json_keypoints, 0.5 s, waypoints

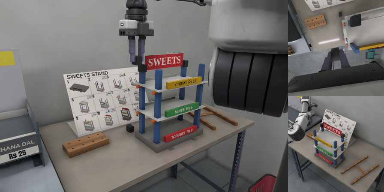R 680 -93 372, 0 1 -100, 2 -100 -1, 23. Base. Camera 104 289 457, 77 -56 -31, -58 -81 1
{"arm": {"points": [680.0, -93.8, 491.7, 679.3, -71.6, 371.9, 680.2, -114.1, 371.5]}, "base": [0.0, 0.0, 0.000]}

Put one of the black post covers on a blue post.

{"arm": {"points": [654.8, -170.5, 487.7, 654.0, -153.8, 367.7, 653.9, -186.8, 367.7]}, "base": [-0.5, 0.5, -0.001]}
